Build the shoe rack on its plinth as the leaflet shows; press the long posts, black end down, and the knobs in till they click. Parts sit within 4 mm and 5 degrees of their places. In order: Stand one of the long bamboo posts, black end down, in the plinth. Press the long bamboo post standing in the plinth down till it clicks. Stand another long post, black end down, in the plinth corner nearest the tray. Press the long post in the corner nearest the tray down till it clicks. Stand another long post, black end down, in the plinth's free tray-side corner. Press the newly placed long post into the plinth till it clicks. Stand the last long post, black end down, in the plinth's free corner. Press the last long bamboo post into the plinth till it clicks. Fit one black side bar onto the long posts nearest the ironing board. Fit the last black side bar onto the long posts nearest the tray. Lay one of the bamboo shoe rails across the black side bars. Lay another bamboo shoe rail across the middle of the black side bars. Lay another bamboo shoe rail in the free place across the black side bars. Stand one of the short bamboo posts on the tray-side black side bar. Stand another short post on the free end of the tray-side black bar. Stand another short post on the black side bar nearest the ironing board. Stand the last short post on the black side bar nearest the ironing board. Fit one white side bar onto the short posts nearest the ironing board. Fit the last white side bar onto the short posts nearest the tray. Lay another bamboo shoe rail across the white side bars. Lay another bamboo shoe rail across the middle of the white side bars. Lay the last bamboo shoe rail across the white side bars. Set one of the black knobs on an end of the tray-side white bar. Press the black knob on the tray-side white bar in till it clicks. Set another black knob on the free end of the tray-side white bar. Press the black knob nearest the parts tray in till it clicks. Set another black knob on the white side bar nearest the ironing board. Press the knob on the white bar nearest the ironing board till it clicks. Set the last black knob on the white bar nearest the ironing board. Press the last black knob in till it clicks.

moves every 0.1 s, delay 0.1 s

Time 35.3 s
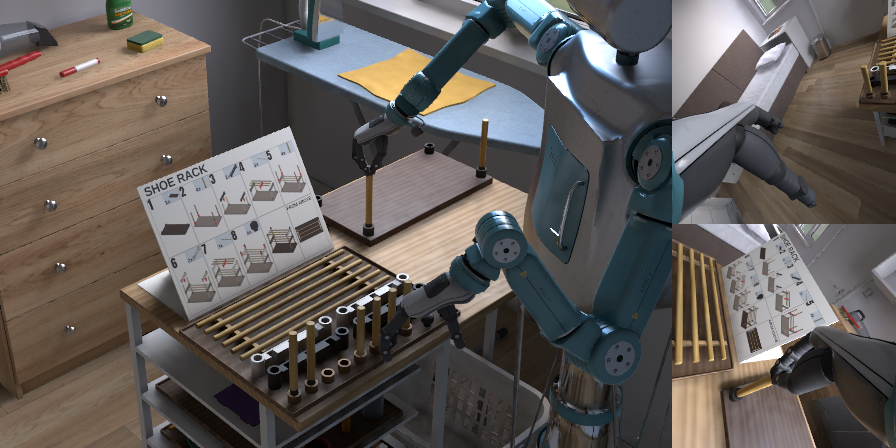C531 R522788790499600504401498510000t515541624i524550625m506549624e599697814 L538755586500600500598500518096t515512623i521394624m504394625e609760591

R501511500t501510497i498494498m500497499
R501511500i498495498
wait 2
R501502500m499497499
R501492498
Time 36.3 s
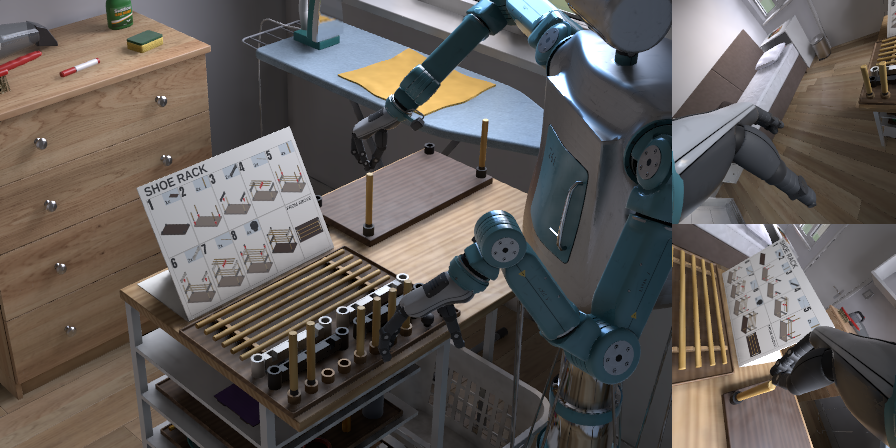C531 R522782786499600504400499510000t515541624i524551626m506553625e599695814 L538755586500600500598500518096t515512623i521394624m504394625e609760591

R484485445500497500500
R483488438499497500500i500505500m500505500
R483489434499497500500e460534480
R483490434500496500500e456533473
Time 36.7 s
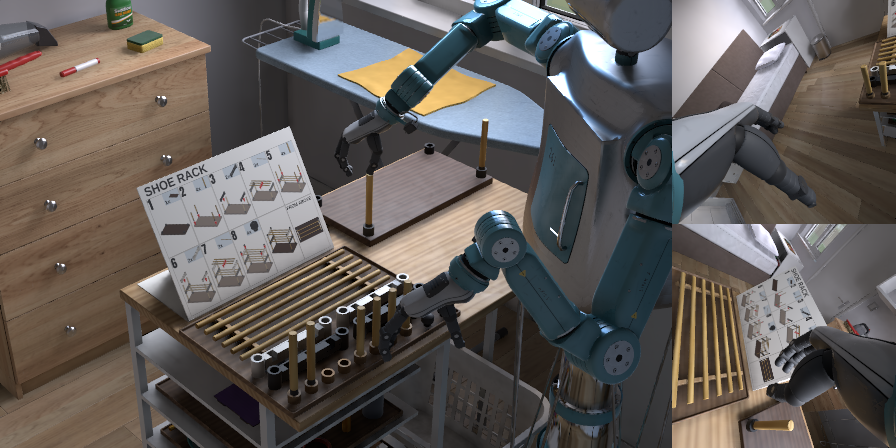C531 R515775763499600503400499505030t515524625i524569626m506570625e590706811 L538755586500600500598500518096t515512623i521394624m504394625e609760591

R483490435500496500500e455530467
R483491435499497499500e456527462
R483490435499497500500e457522456
R483490434499496500500
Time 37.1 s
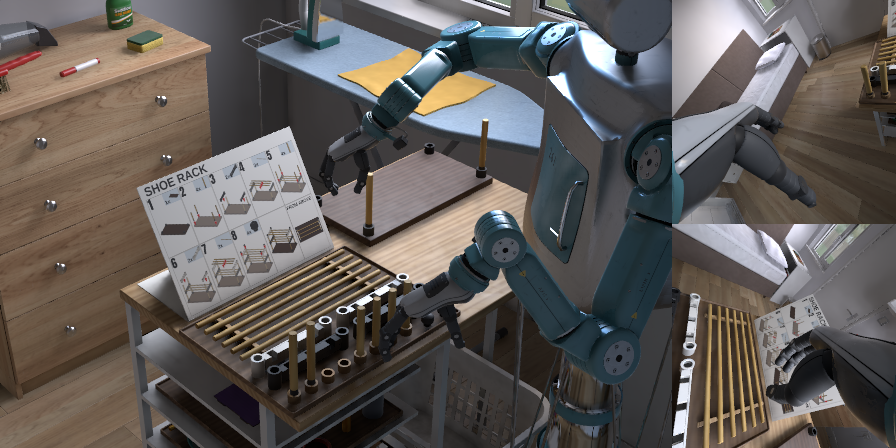C531 R508771735500600502400500500031t515524625i524570626m506569625e570719797 L538755586500600500598500518096t515512623i521394624m504394625e609760591

R483490434499496500500
R484490436499497500500
R485491442499497501500
R488493451500497501500e480498457
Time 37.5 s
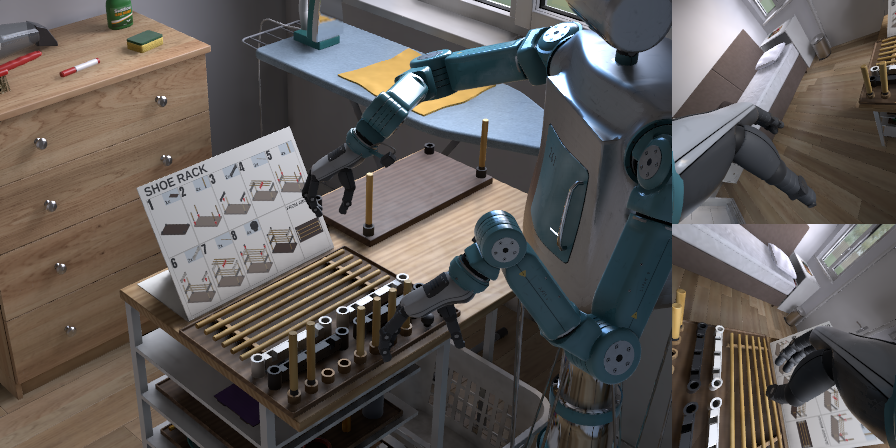C531 R500766706501600501400501495031t515524625i524570626m506569625e554725774 L538755586500600500598500518096t515512623i521394624m504394625e609760591

R492495466500498500500
R495496479499499500500
R498499491
R499499498
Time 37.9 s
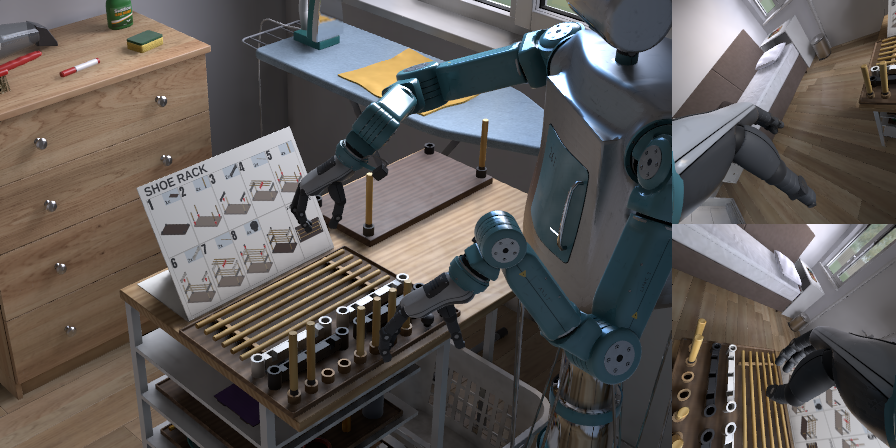C531 R496764690501600501400501492031t515524625i524570626m506569625e547724760 L538755586500600500598500518096t515512623i521394624m504394625e609760591

hold
R500500500
R500501500
R500505500e502513498 L500505500e501504496
R500513500e505530495 L500512500e502511493
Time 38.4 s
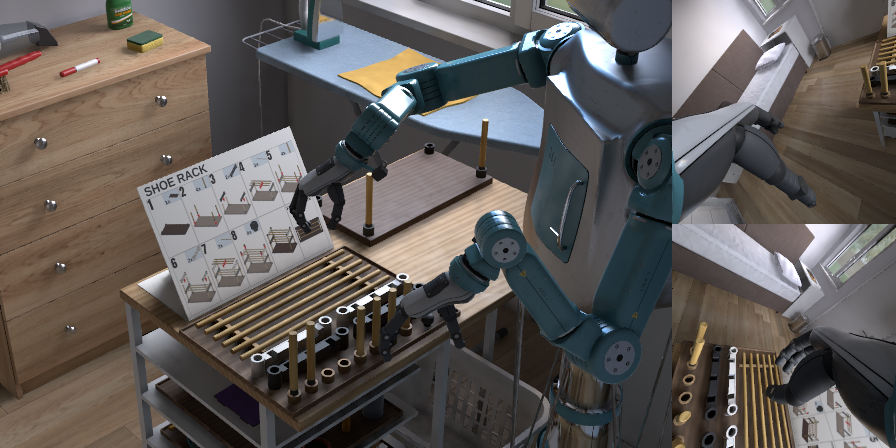C531 R496763690500600501400500492031t515524625i524570626m506569625e547724759 L538755586500600500598500518096t515512623i521394624m504394625e609760591

R500521500e506540493 L500520500e503517492
R499525500e507542493 L499525500e505520493
R500526500e506539493 L500526500e505520493
R500523499e504535494 L500523500e503520494
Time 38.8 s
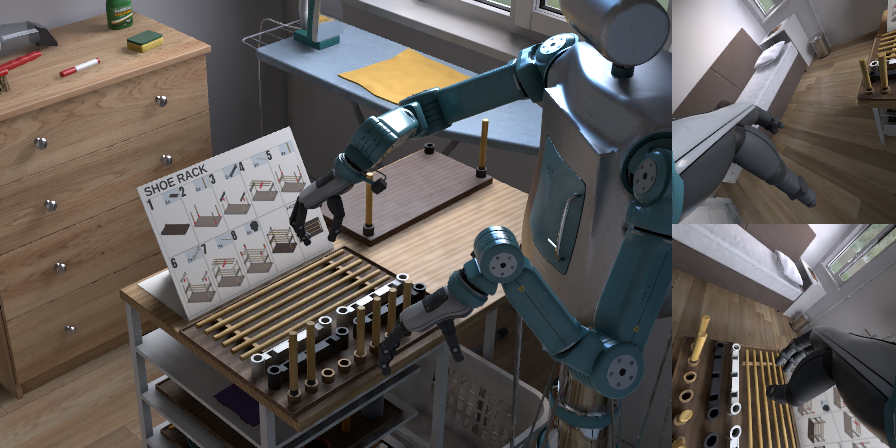C531 R495772690500600501400500492031t515524625i524570626m506570625e550740757 L538764586500600500598500518096t515512623i521394624m504394625e611767588

R500521500e503533494 L500521500e501519494
R500521500e503533494 L500520500e501519494
R500520500e504533493 L500520500e501518493
R500516500e503532492 L500517500e499517491
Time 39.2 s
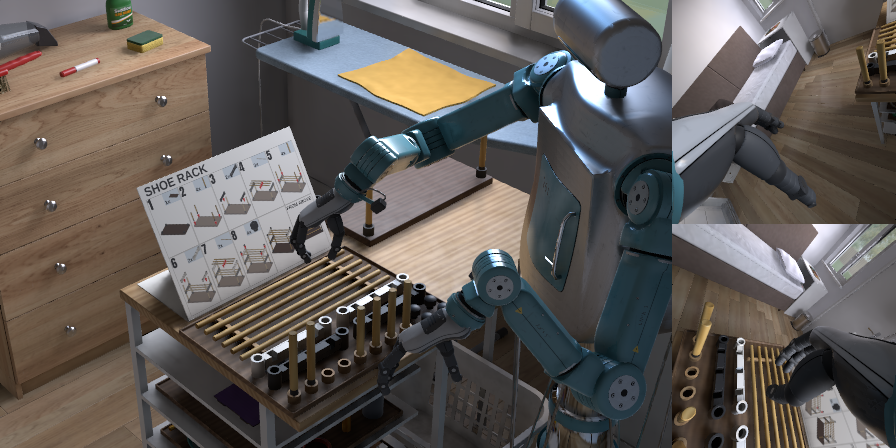C531 R496782690500600501400500492031t515524625i524570626m506569625e551755754 L538773586500600500598500518096t515512623i521394624m504394625e612775585

R501510500e503529490 L500510500e497513490
Re503518492 Le498505492
hold
L501500500
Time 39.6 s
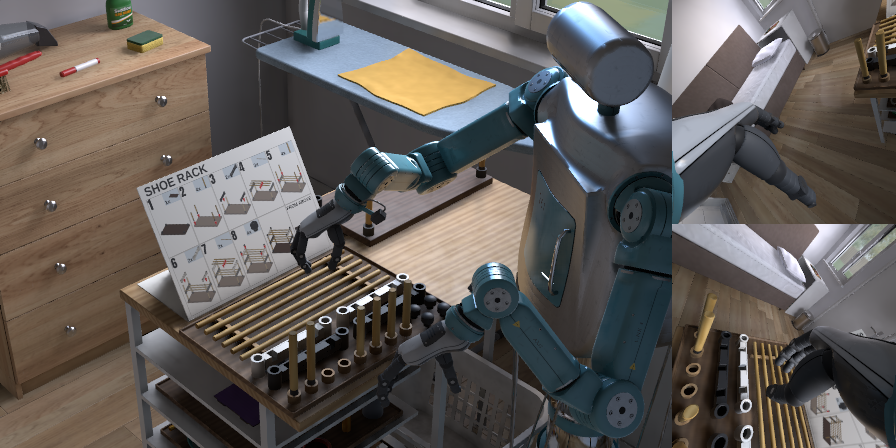C531 R496786690500600500400500492031t515524625i524570626m506569625e553766751 L537778586500600500598500518096t515512623i521394624m504394625e611781581

hold
hold
R498499494500499500500
R497498487
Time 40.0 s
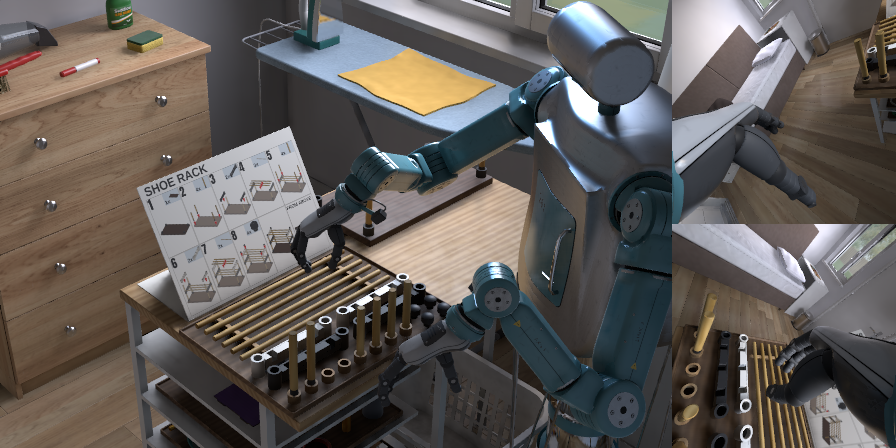C531 R496786690500600501400500492031t515524625i524570626m506569625e553766751 L538778586500600500598500518096t515512623i521394624m504394625e612780581

R495496479500499500500
R493495471500498500500
R490493462
R488493457500498500500
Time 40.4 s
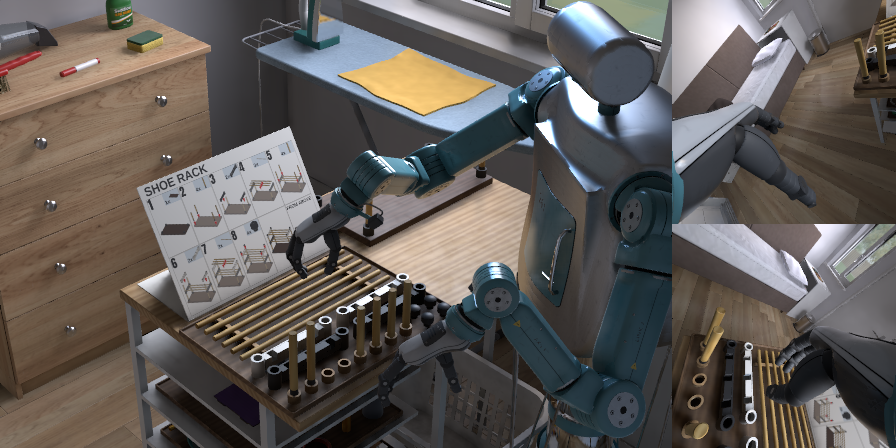C531 R493785681500600501401500490031t515524625i524570626m506570625e550764743 L538778586500600500598500518096t515512623i521394624m504394625e612780581

R488493453500497501500
R488494452500497501500
R489497455499497501500e496478462
R491501460e496475470
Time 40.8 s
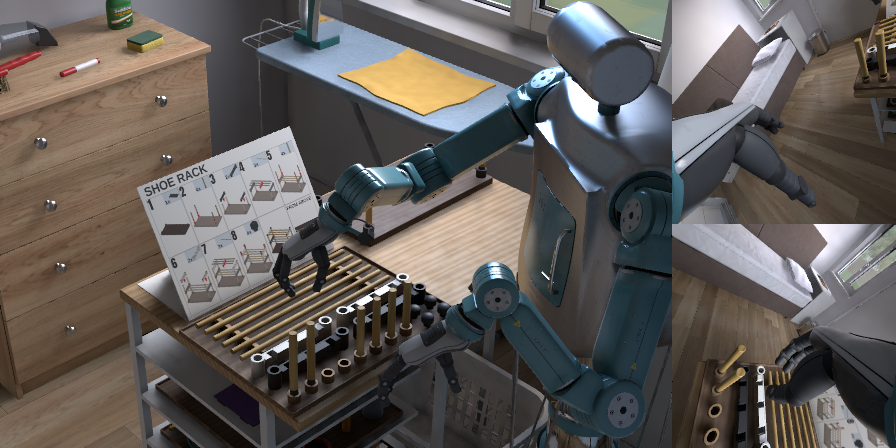C531 R488782661500600501401501486031t515524625i524570626m506570625e547757725 L538778586500600500598500518096t515512623i521394624m504394625e612780581

R492507470499499500500e497479478
R494513479499499500500e499486485
R496515488e500494493
R498512495e500499498
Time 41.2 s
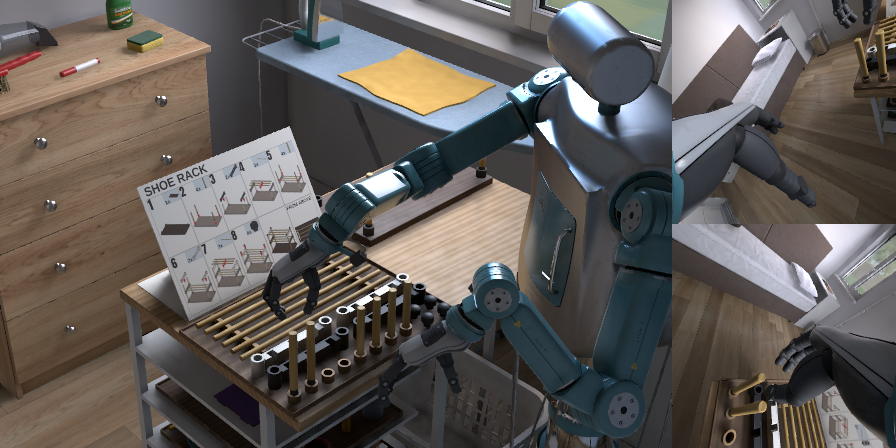C531 R485784648501600501401501484031t515524625i524570626m506570625e546748714 L538778586500600500598500518096t515512623i521394624m504394625e612780581

R499508499e500500502
Re499498503
R500501500
Re498497502
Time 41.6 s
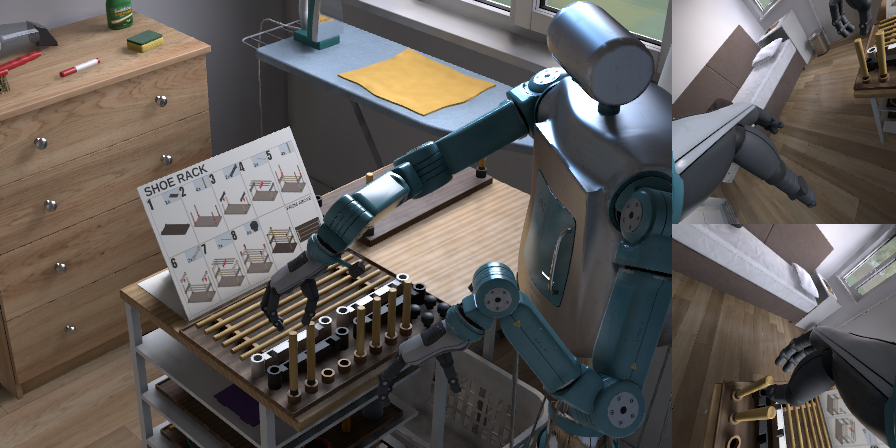C531 R484788646500600500401500484031t515524625i524570626m506570625e546747713 L538778586500600500598500518096t515512623i521394624m504394625e612780581

hold
hold
hold
R501504500
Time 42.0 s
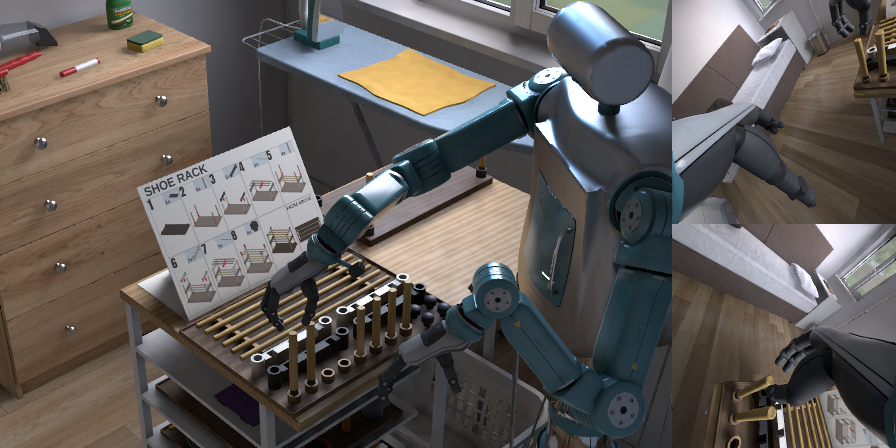C531 R484788646500600500401500484031t515524625i524570626m506570625e545746714 L538778586500600500598500518096t515512623i521394624m504394625e612780581

R501508499e500499502
R500513499e499497502
R500515500t500504500i500496500m500498500e499499502
R500515500500499500500t500506500i500494500m500496500e500501502
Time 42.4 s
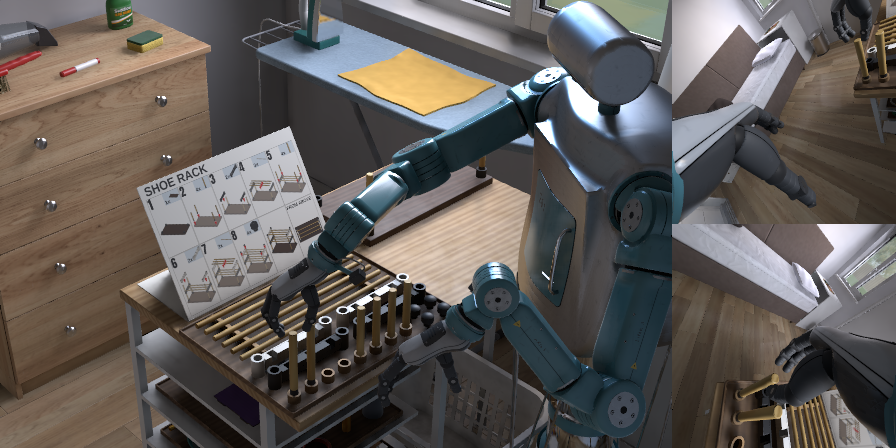C531 R484792646500600500401500484031t515524625i524570626m506569625e545745714 L538778586500600500598500518096t515512623i521394624m504394625e612780581

R500513500t500506500i500494500e500501501
R500509500t500505500i500494500m500496501e500499501
R500505500t500505500i500494500m500496501e499498500
R500502500t500505500i499494500m500495500
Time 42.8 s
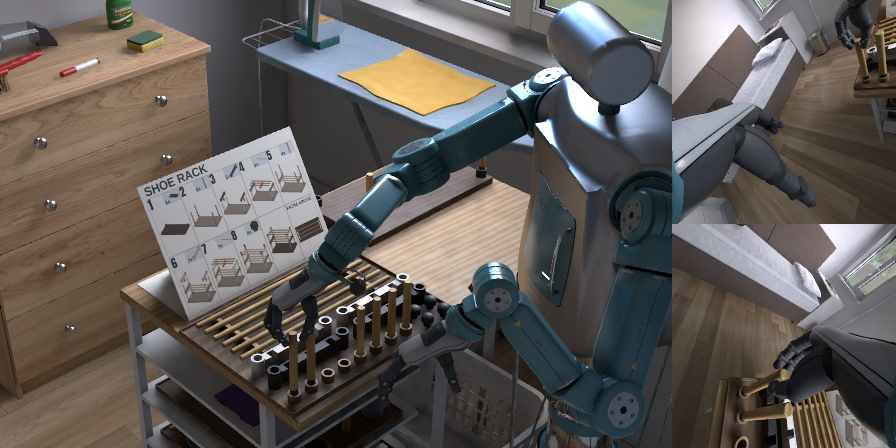C531 R484797646500600500401500483018t515531625i524562626m506565626e545746714 L538778586500600500598500518096t515512623i521394624m504394625e612780581

Rt500505500i499494500m500494500
Rt500505500i500494500m500494500
Rt500502499i500498499m500499499
Rt500506498i499498499m500498498
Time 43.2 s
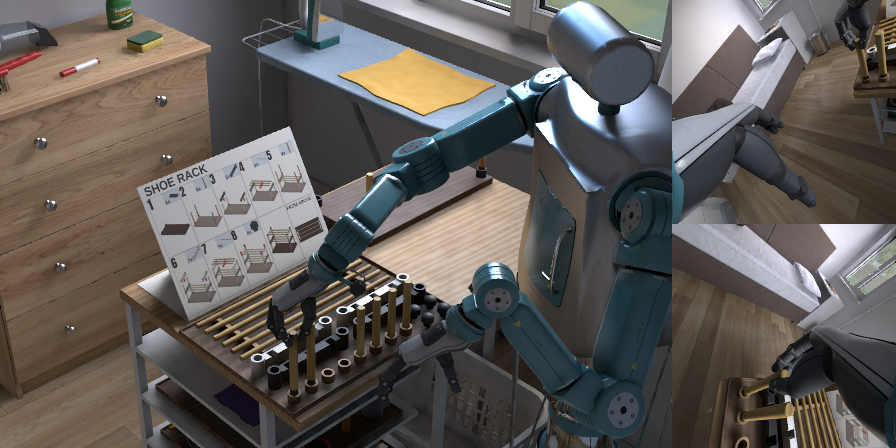C531 R485797646500600500401500483009t515534625i524556626m506560626e545745714 L538778586500600500598500518096t515512623i521394624m504394625e612780581

Rt501510496i499497498m500496497
Rt501512496i499495498m500495498
Rt501510497
R500499500m500494498
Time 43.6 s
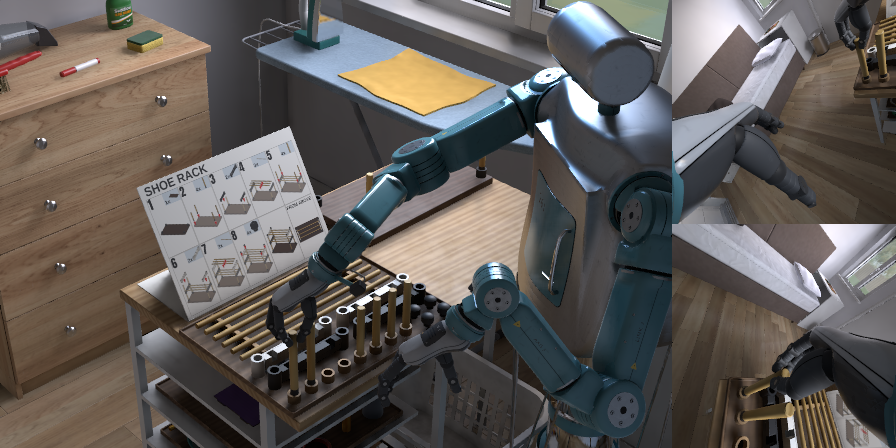C531 R485798646500600500401500483007t515536624i524556625m506560625e545745714 L538778586500600500598500518096t515512623i521394624m504394625e612780581

R499493500e497493502
R499485501e494487504
R496478505500501500500e494488506
R493474510
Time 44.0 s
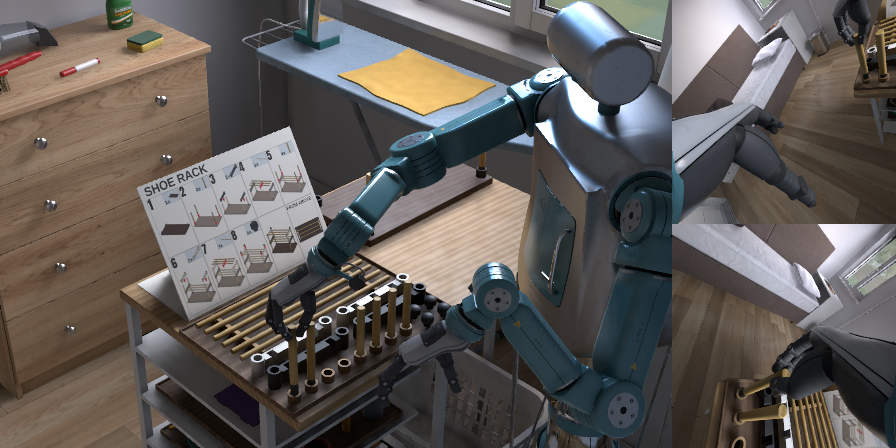C531 R484793646500600500401500483007t515536624i524556625m507560626e543743715 L538778586500600500598500518096t515512623i521394624m504394625e612780581

R491474519500501500500
R492477529500501500500
R497481541500502500500
R503485550500502500500
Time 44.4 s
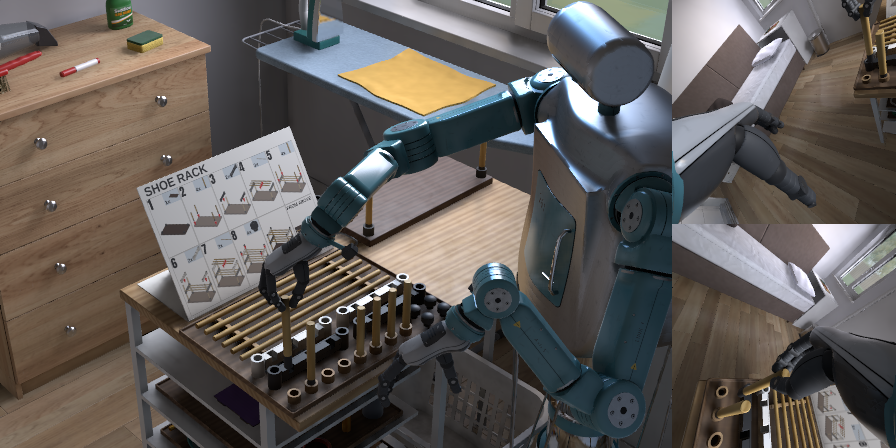C531 R481783656500600500401499485007t515536624i524556625m507560626e540739723 L538778586500600500598500518096t515512623i521394624m504394625e612780581

R506490557500502499500
R508493560500503499500e502501559
R510495561500503499500e507499559
R511496562501503499500
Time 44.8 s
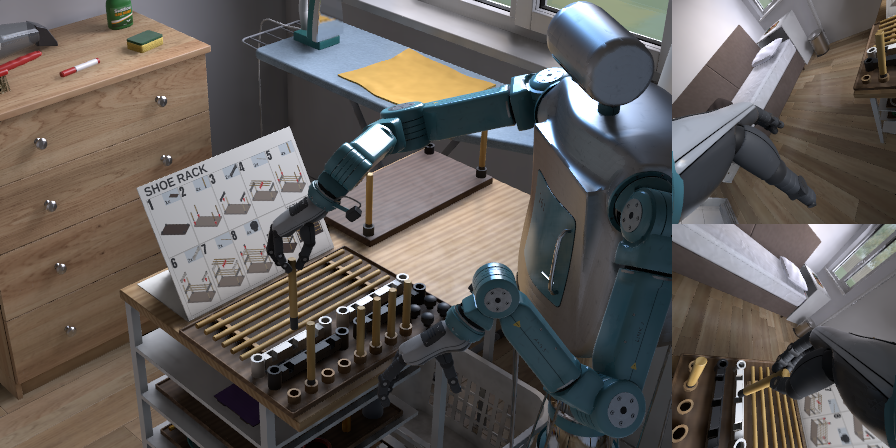C531 R484778681499600499401499489007t515536624i524556625m507560626e539740747 L538778586500600500598500518096t515512623i521394624m504394625e612781581

R511497563501503499500
R511498563 L500500500
R511497562500502499500
R511497562500503499500e528490551
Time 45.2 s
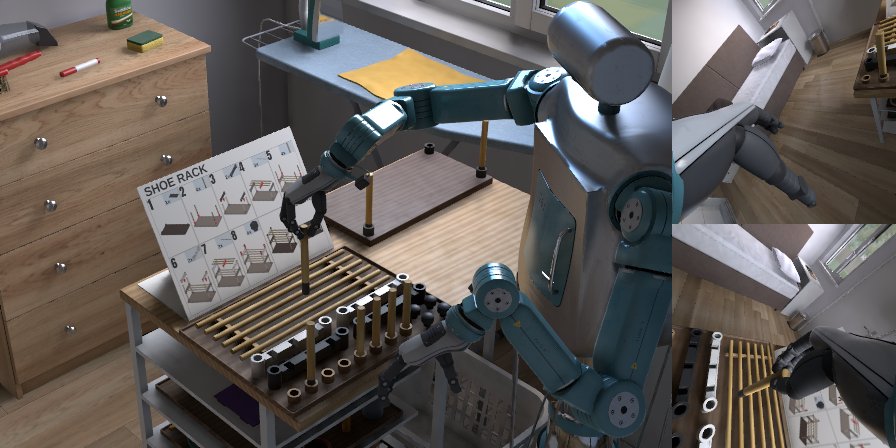C531 R489777708500600500400500492007t515536624i524556625m507560626e546740772 L538778586500600500598500518096t515512623i521394624m504394625e612780581

R511497562500503500500
R511497562500503500500
R511497562500503499500
R510497562501503499500
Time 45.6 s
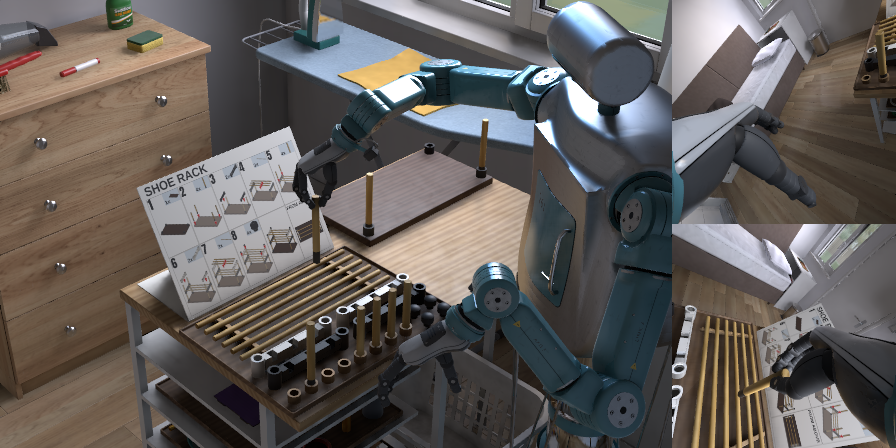C531 R494775735499600499400499497007t515536624i524556625m507560626e561736793 L538778586500600500598500518096t515512623i521394624m504394625e612780581

R510496562501503500500
R510496562500503500500
R510497562500503499500
R509498563500503499500
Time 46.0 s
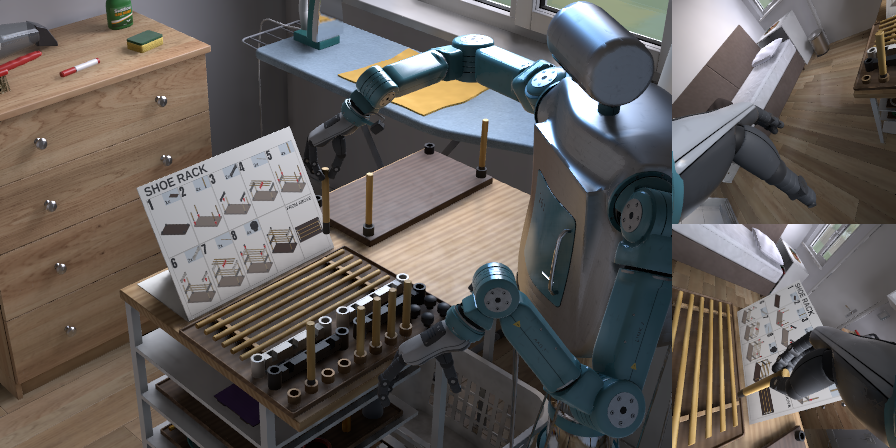C531 R499774762500600500400500501007t515536624i524556625m507560626e578728807 L538778586500600500598500518096t515512623i521394624m504394625e612780581

R507498563500503500500
R505499562
R499502562500502500500
R492505562500503500500
